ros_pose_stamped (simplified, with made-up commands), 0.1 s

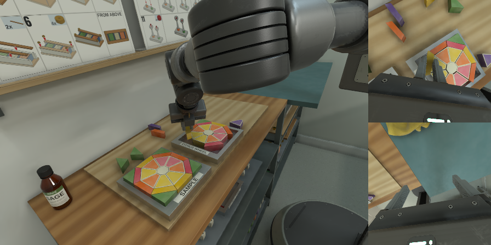R 545 -252 274, 0 0 -100, 0 -100 0, 110. L 466 465 82, 43 -28 -86, -53 -85 0, 16. Base. Camera -9 827 420, 71 -52 -47, -63 -77 -10
right_pose: {position: {x: 0.5454, y: -0.2521, z: 0.2742}, orientation: {x: -1.000, y: 0.000, z: 0.000, w: 0.000}}
right_gripper: {position: 0.1100}
left_pose: {position: {x: 0.4655, y: 0.4651, z: 0.0822}, orientation: {x: 0.926, y: -0.267, z: 0.257, w: 0.075}}
left_gripper: {position: 0.0165}
base: {forward: 0.0000, left: 0.0000, turn_left: 0.000}

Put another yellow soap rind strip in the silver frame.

right_pose: {position: {x: 0.5456, y: -0.2525, z: 0.2740}, orientation: {x: -1.000, y: 0.000, z: 0.000, w: 0.000}}
left_pose: {position: {x: 0.4652, y: 0.4661, z: 0.0789}, orientation: {x: 0.927, y: -0.263, z: 0.257, w: 0.074}}
left_gripper: {position: 0.0144}
